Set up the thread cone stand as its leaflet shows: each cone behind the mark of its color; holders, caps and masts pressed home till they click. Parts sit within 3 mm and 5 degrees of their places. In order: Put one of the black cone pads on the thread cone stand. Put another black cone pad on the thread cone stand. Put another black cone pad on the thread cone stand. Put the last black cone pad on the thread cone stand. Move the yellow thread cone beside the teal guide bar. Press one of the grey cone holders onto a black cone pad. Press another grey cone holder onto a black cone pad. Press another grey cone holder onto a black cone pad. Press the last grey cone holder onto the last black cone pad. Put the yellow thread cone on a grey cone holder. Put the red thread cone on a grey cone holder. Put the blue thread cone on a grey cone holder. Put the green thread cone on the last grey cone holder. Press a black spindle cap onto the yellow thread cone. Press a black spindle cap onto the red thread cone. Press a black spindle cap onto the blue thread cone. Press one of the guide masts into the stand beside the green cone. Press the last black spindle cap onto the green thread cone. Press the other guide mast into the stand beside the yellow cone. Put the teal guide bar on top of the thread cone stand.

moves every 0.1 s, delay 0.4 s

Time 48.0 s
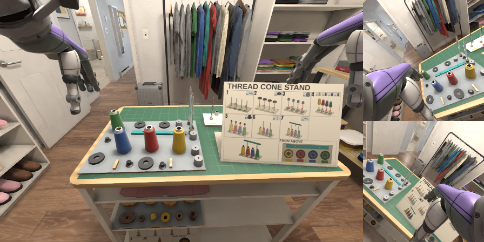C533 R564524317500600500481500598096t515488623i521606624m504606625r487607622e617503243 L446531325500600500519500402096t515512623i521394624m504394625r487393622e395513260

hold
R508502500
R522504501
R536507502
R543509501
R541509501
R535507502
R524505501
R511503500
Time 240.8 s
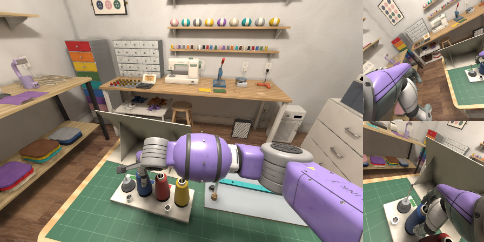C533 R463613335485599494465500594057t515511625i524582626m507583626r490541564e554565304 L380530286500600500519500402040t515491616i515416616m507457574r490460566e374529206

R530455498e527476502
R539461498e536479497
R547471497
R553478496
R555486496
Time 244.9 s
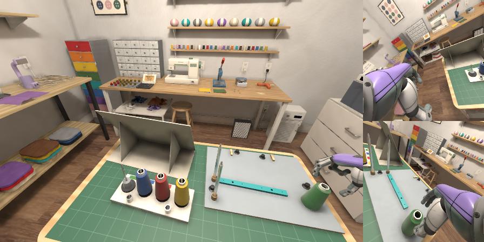C533 R619607323484599494465500594059t515510625i524584626m507584626r490540566e624532238 L380530286500600500519500402040t515491616i515416616m507457574r490460566e374529206

Rt500511499i500487499m500487499
R500501499499500500500t500503499i500497499m499497498
Rt501515496i499494498m499493496r500500498
Rt503527493i498490497m499490495r500500497
Rt503530492i498487497m500487496r500500497
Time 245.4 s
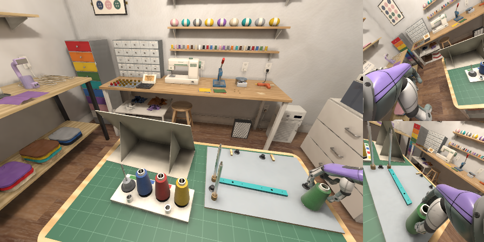C533 R618617323484599494465500594039t515518625i524573626m507572626r490540566e624534241 L380530286500600500519500402040t515491616i515416616m507457574r490460566e374529206

Rt502524494i498488497m500488496r500500497
Rt502519496i499491498m500491497r500500497
R499499500r500500497
R497490499r500501497
R495478498r500501497
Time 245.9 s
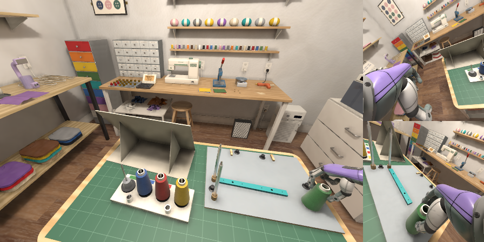C533 R618617323484598494465500594036t515520624i524571625m506571625r490540563e624534241 L380530286500600500519500402040t515491616i515416616m507457574r490460566e374529206

R491465497
R486457497t502521495i499490498m500490497r500501498
R481451497t502523494i498489497m499489496e500489480
R476450498t502526493i498487497m499487496r500501499
R472453499t502527492r500501499
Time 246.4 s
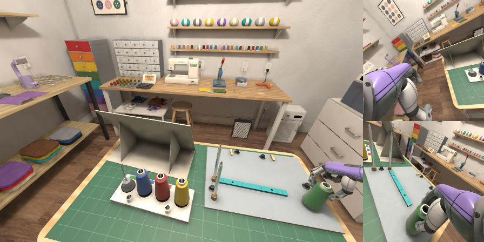C533 R617611322484599494465500594037t515520624i524571625m506571625r490541558e624531237 L380530286500600500519500402040t515491616i515416616m507457574r490460566e374529206

R468455499
R463458500i499486496m500487495
R459462502
R455468503
R452473504
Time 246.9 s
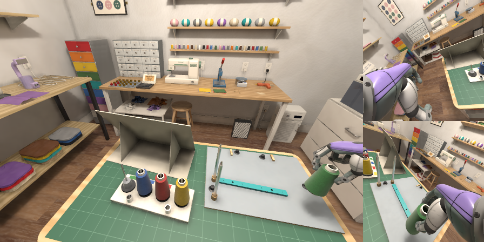C533 R606589321484599494465500594036t515520624i523571625m506571625r490543556e624526230 L380530286500600500519500402040t515491616i515416616m507457574r490460566e374529206

R449479505
R447483506
R447488506
R445491507
R445493507
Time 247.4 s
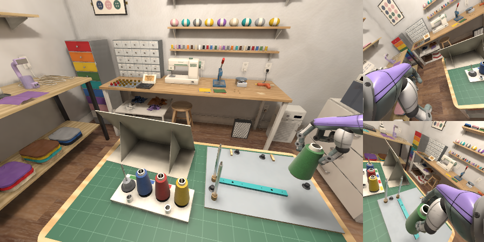C533 R584570322485599494465501594036t515520624i524571625m506571625r490543556e624524232 L380530286500600500519500402040t515491616i515416616m507457574r490460566e374529206

R445494507
R445494507e480523555
R444494508e472520558
R445493508
R445494507
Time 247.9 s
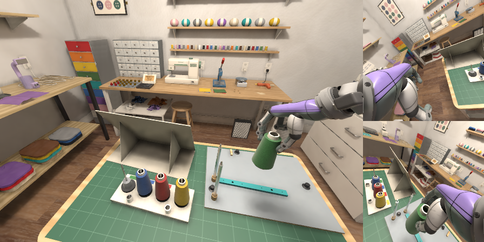C533 R555564325484599493465501594036t515520624i524571625m506571625r490543556e622532252 L380530286500600500519500402040t515491616i515416616m507457574r490460566e374529206

R445493507
R446494507
R445494506
R445494506e452496534
R446494507e451493529
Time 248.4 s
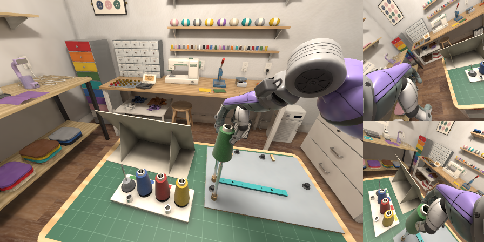C533 R523560330484598493465501594036t515520624i524571625m506571625r490543556e602544287 L380530286500600500519500402040t515491616i515416616m507457574r490460566e374529206

R445493507e450493525
R445494507e448493521
R446495507e449493516
R444499507e449493512
R446502507
